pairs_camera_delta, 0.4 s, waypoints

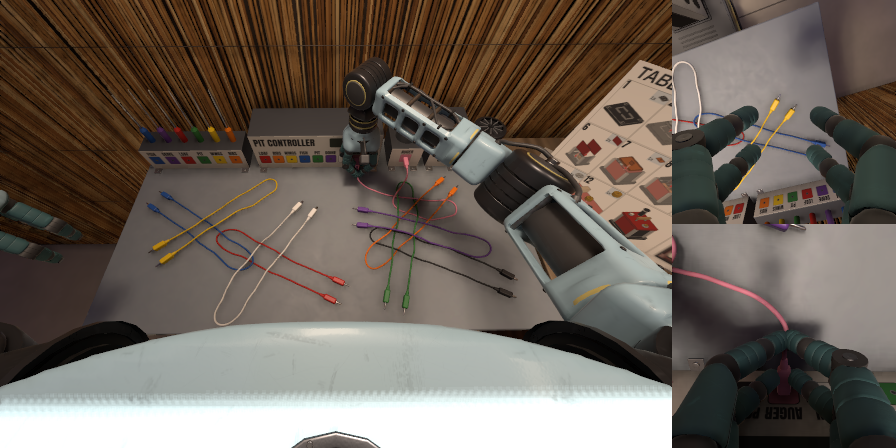R 57 -146 635, 0 47 88, -100 3 -1, 0, tips 18 -3 131, 19 6 132, -19 10 130, -19 -10 130. L -421 22 355, 0 45 89, -95 -27 13, 40, tips 19 28 131, 19 -28 131, -19 -28 131, -19 28 131. Base. Head 0 63. Camera 543, 0 -46 -89

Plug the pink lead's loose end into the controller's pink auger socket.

R: position x=+0 y=+3 z=+0 rotation rx=+0.4 ry=+0.0 rz=+0.2 thumb thumb_x=+0 thumb_y=+36 thumb_z=-33 index index_x=+0 index_y=-49 index_z=-58 middle middle_x=+0 middle_y=-48 middle_z=-50 ring ring_x=+0 ring_y=+47 ring_z=-49 | L: position x=+0 y=-4 z=+3 rotation rx=-0.3 ry=+0.0 rz=+0.0 grip=-1 thumb thumb_x=+0 thumb_y=+0 thumb_z=+0 index index_x=+0 index_y=+0 index_z=+0 middle middle_x=+0 middle_y=+0 middle_z=+0 ring ring_x=+0 ring_y=+1 ring_z=+0 | base forward=+1 left=+0 turn_left=+0.0
